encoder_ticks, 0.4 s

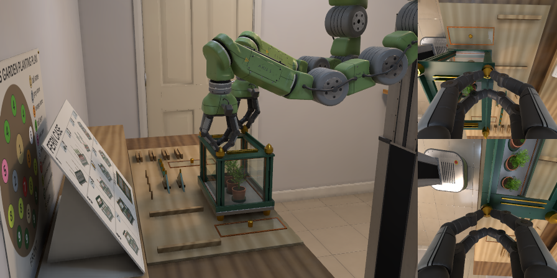R joints -19 -4 82 35 111 152 126, 518 -69 228, 2 -8 -100, 99 14 1, 9, tips 18 -13 146, 18 13 147, -18 5 144, -18 -6 143. L joints -3 46 15 55 70 -153 -112, 658 149 228, 0 -9 -100, 100 -1 0, 8, tips 20 11 144, 18 -13 146, -18 -4 142, -18 5 142. Torso joints 847. Base. Camera 942 1194 550, -23 -93 -27, -97 24 -1
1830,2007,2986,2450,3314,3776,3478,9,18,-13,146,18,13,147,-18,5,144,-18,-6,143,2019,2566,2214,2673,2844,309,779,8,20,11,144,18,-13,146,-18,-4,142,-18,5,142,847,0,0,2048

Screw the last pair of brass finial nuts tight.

1831,2021,2995,2415,3265,3847,3766,0,18,4,138,18,-12,134,-18,-10,136,-18,9,135,2019,2582,2189,2684,2916,224,503,0,18,-13,131,18,24,121,-18,23,123,-18,-23,124,843,0,0,2048
